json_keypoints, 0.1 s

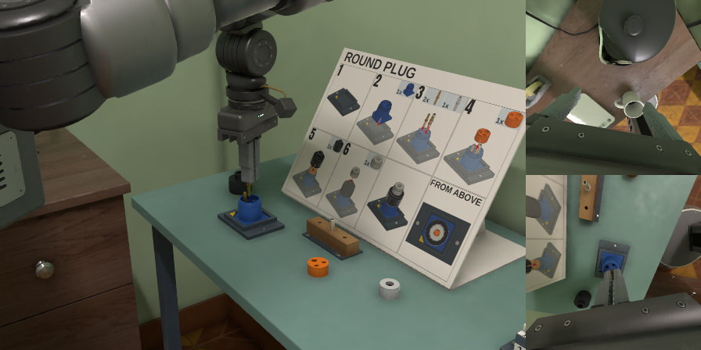R 536 -224 99, 0 0 -100, -99 12 0, 4. L 435 411 276, 0 0 -100, 0 -100 0, 110. Base. Camera -327 -656 502, 83 39 -39, 42 -91 -2
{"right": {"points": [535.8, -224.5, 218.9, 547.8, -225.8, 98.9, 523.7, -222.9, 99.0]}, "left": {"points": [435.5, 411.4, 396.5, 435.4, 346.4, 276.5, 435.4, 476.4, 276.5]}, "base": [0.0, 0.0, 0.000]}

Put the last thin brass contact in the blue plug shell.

{"right": {"points": [535.9, -224.5, 214.8, 546.0, -225.5, 94.8, 525.8, -223.1, 94.8]}, "left": {"points": [435.3, 411.4, 396.6, 435.4, 346.4, 276.6, 435.4, 476.4, 276.6]}, "base": [-0.1, 0.0, 0.000]}
